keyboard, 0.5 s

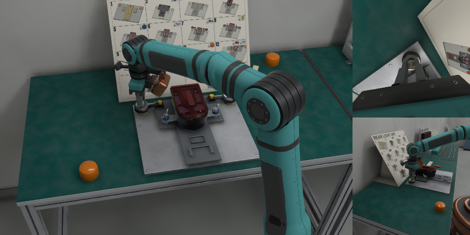R -121 973 1129, 0 100 0, 21 0 98, 18. Base. Camera 1035, 1 68 73, 100 -1 0

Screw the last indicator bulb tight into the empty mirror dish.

> z10
